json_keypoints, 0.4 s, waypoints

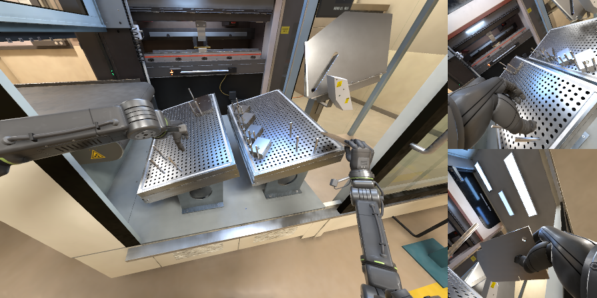R 510 -579 941, 93 -37 -2, 5 7 100, 0, tips 15 36 103, 17 45 105, 2 42 105, -11 40 101, -23 40 91. L 574 38 985, 15 -20 -97, -97 18 -19, 43, tips 13 -11 105, 18 -67 106, 3 -67 105, -10 -67 102, -23 -71 92. Camera 138 -18 1284, 77 -15 -62, -19 -98 0
{"right": {"points": [398.4, -534.7, 943.5, 509.2, -580.1, 931.1, 510.2, -578.6, 951.1], "thumb": [14.5, 35.8, 102.8], "index": [17.3, 45.4, 105.2], "middle": [2.0, 42.3, 105.1], "ring": [-10.7, 40.4, 101.2], "little": [-22.5, 40.2, 91.1]}, "left": {"points": [556.3, 62.5, 1101.2, 543.9, 43.6, 979.3, 604.8, 32.5, 991.1], "thumb": [12.8, -11.2, 104.6], "index": [17.7, -66.7, 105.5], "middle": [3.4, -67.1, 105.3], "ring": [-10.5, -67.2, 102.2], "little": [-22.8, -71.2, 91.9]}}

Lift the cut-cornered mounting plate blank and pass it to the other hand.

{"right": {"points": [390.3, -502.4, 969.6, 509.0, -522.7, 969.0, 507.0, -525.0, 988.8], "thumb": [18.5, 70.3, 79.0], "index": [16.1, 22.0, 92.1], "middle": [4.7, 31.0, 98.8], "ring": [-9.7, 36.1, 98.9], "little": [-22.9, 39.9, 90.5]}, "left": {"points": [538.3, 87.1, 1095.8, 547.2, 39.6, 983.5, 587.4, 26.1, 1001.9], "thumb": [12.9, -25.6, 103.1], "index": [17.7, -57.9, 104.5], "middle": [3.4, -62.4, 105.3], "ring": [-10.5, -63.2, 102.2], "little": [-23.1, -64.8, 92.1]}}
